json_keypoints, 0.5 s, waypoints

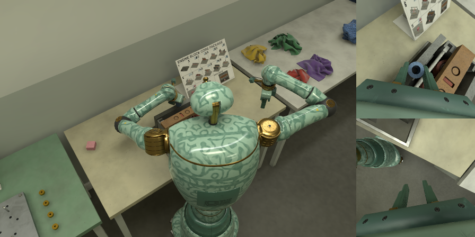R 346 -329 1107, 1 -1 -100, 93 -36 1, 36. L 528 119 999, 49 -28 -82, -50 -87 0, 35. Base. Camera -671 161 2221, 65 -2 -76, -8 -100 -4
{"right": {"points": [345.2, -327.6, 1227.3, 320.2, -318.5, 1107.0, 372.3, -338.8, 1107.6]}, "left": {"points": [469.4, 153.3, 1097.3, 514.8, 95.3, 998.7, 542.0, 142.9, 998.5]}, "base": [0.0, 0.0, 0.000]}

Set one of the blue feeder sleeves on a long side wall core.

{"right": {"points": [344.6, -327.7, 1227.6, 319.5, -318.6, 1107.3, 371.7, -338.6, 1107.9]}, "left": {"points": [468.0, 152.6, 1090.6, 517.3, 99.9, 992.2, 539.1, 138.0, 992.6]}, "base": [-0.1, -0.2, 0.000]}
